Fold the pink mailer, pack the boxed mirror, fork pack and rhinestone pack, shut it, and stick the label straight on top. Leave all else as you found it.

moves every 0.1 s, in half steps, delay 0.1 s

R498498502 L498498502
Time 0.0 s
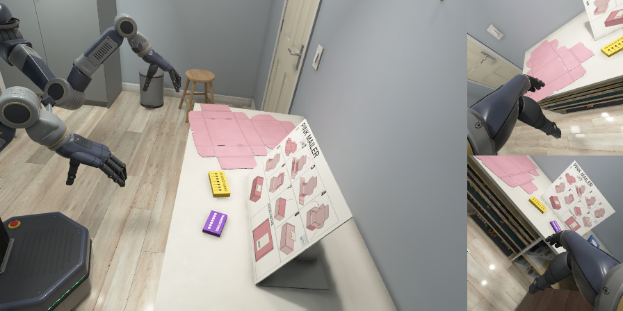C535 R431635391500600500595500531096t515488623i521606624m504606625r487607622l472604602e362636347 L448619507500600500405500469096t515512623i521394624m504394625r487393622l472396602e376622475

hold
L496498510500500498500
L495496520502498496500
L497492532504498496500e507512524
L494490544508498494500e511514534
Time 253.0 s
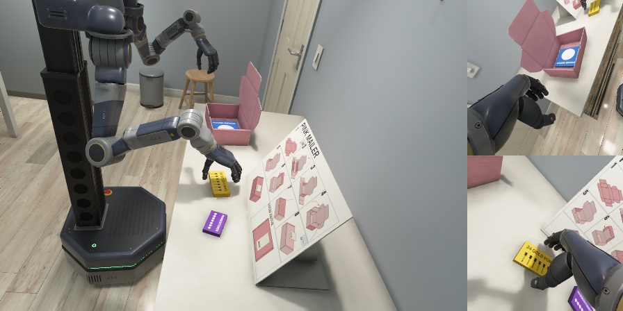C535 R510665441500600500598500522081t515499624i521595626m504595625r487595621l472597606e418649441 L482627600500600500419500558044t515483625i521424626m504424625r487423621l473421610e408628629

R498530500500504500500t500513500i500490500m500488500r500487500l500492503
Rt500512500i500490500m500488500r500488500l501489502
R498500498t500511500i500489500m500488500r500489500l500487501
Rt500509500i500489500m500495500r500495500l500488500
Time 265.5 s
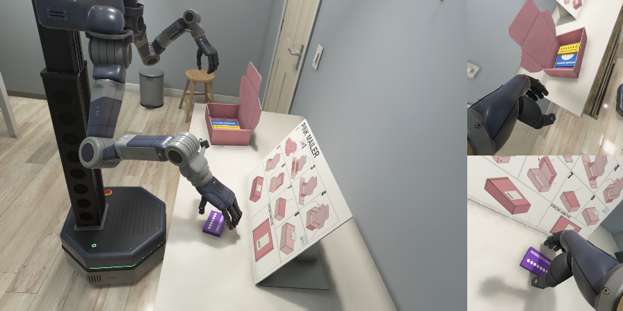C535 R510663397500600500597501476080t515499624i521594625m504594626r487594622l472595607e419642428 L482627600500600500419500558044t515483625i521424626m504424625r487423621l473421610e408628629

R496540501t500512500i500488500m500488500r500488500l501489502
R496530501500502500500t500511500i500489500m500488500r500488500l500490501
R496510499t500511500i500489500m500488500r500488500l500487500
Rt500510500i500488500m500488500r500488500l500489500
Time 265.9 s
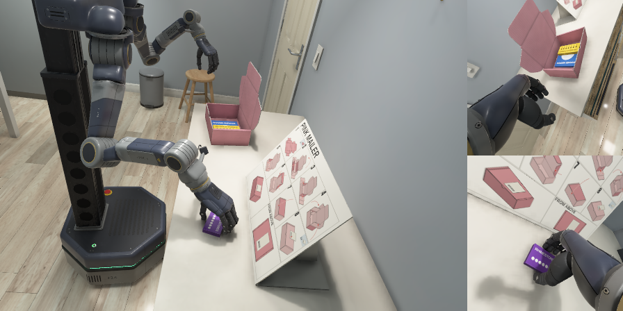C535 R510669397500600500597500474057t515510625i521582626m504582626r487582622l472583609e418644431 L482627600500600500419500558044t515483625i521424626m504424625r487423621l473421610e408628629

Rt500510500i500494500m500494500r500495500l500494500
Rt500502499i500499499m500499499l500498500
Rt500511499i500496499m500499499r501499500
Rt501519497i500491499m500496499
Rt501522496i500490498m500494498r500497499
Rt500523496i499487498m500491498l500498500
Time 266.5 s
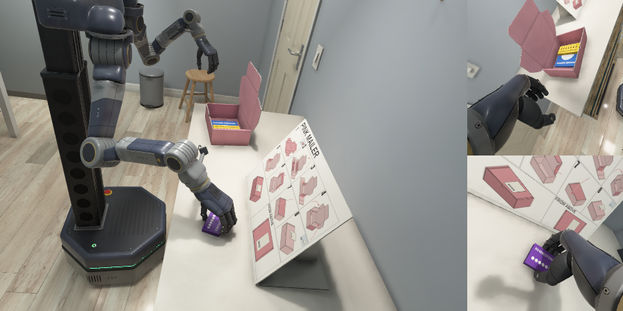C535 R510669397500600500597500474047t516515624i521577625m504577626r488576622l472575609e418645431 L482627600500600500419500558044t515483625i521424626m504424625r487423621l473421610e408628629

Ri499486498l500497500
hold
Ri500487498
hold
hold
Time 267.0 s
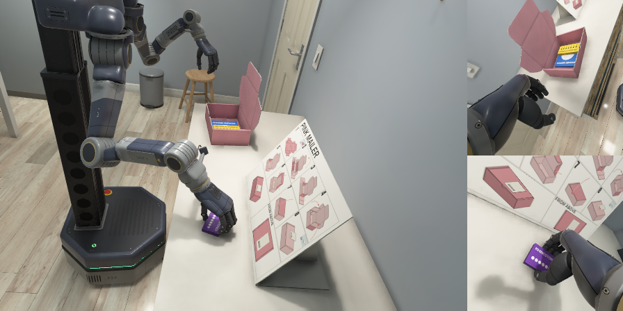C535 R510669397500600500597500474047t516515624i521576626m503576625r487576621l472572609e418645431 L482627600500600500419500558044t515483625i521424626m504424625r487423621l473421610e408628629

R498476498
R498450498
R498436498
R498432498
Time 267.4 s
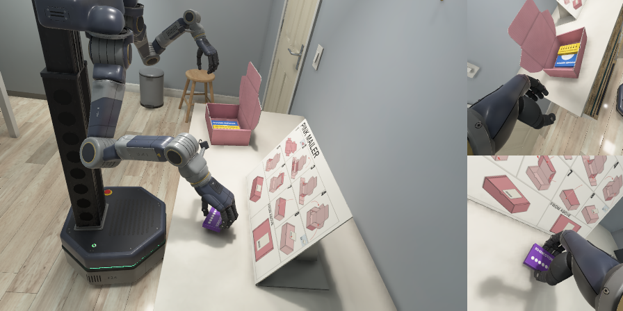C535 R510660397500600500597500474047t516515625i521576626m503576625r487576621l472572609e420642427 L482627600500600500419500558044t515483625i521424626m504424625r487423621l473421610e408628629

R498428498
R498430500
R498456500
R498484500t499523496
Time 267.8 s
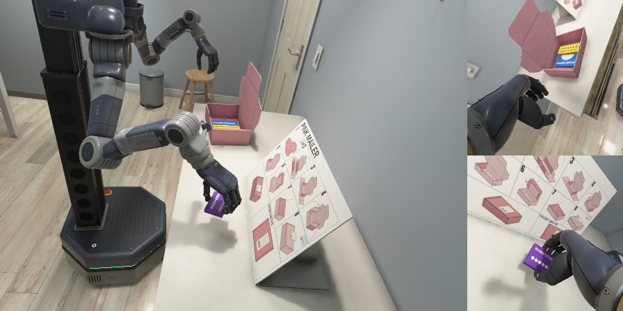C535 R510647396500600500597500474047t516515625i521576626m503576625r487576621l472572609e422638422 L482627600500600500419500558044t515483625i521424626m504424625r487423621l473421610e408628629

hold
hold
R496496544500484500500
R496494590500466500500e494510511
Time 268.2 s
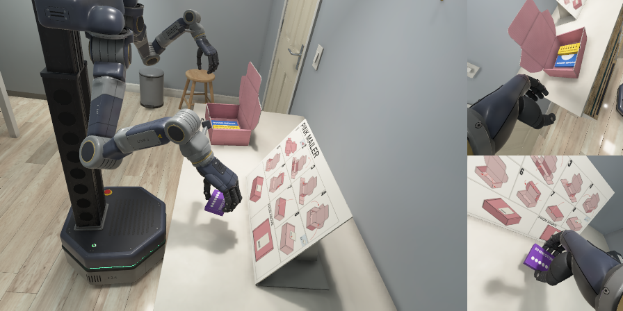C535 R510647397500600500597500475047t515515625i521576626m503576625r487576621l472572609e423637421 L482627600500600500419500558044t515483625i521424626m504424625r487423621l473421610e408628629

R496492606500460500500e494510511
R495492604500460500500e500510512
R495494604500458500500e506510513
R495494604502458500500e509506509
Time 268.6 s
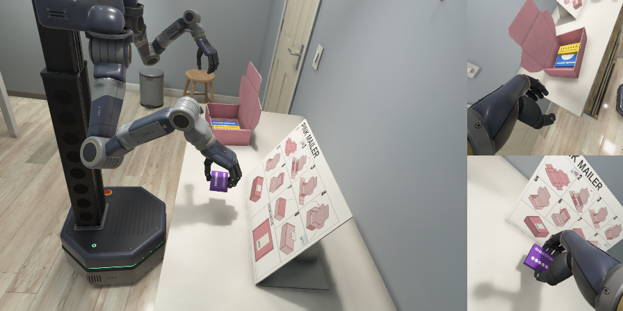C535 R509645420500600500600500506047t515515625i521576626m503576625r487576621l472572609e422640424 L482627600500600500419500558044t515483625i521424626m504424625r487423621l473421610e408628629

R495494604502460500500e513504506
R495494604500460500500e518502504
R495494602500460500500
R495492602502458500500
